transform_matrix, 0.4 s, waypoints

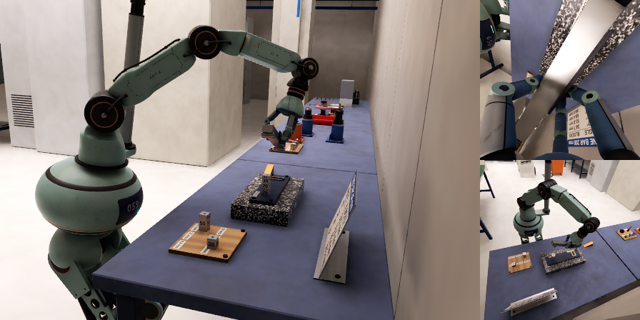R 491 209 1026, -22 -34 -92, 98 -8 -21, 21, tips 0 -36 146, 0 7 144, -10 7 143. Base. Camera 731 -1112 1298, -26 93 -25, 96 28 4
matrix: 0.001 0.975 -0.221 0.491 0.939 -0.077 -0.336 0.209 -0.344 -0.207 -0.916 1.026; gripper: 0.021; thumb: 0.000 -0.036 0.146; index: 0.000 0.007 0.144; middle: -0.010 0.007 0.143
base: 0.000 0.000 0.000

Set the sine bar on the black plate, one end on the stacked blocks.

matrix: -0.006 0.975 -0.223 0.491 0.941 -0.070 -0.332 0.213 -0.340 -0.212 -0.916 0.968; gripper: 0.006; thumb: 0.000 -0.012 0.137; index: -0.022 -0.012 0.122; middle: 0.010 -0.005 0.128
